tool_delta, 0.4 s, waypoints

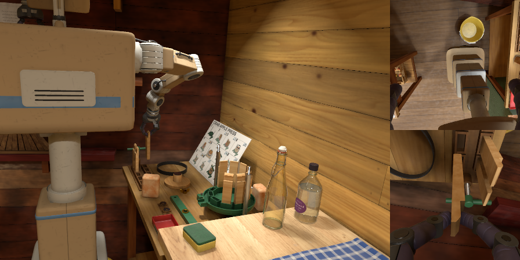R -218 450 1578, -18 87 45, -93 0 -38, 4, tips 0 -10 145, 0 10 146. L -658 24 1305, 0 100 0, 94 0 33, 126, tips 0 75 146, 0 -74 147. Base. Camera 1476, 2 25 97, 100 -6 0

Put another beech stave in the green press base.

R637479407493501491496t500519490i500471483 L500500500500500500500 B500500500
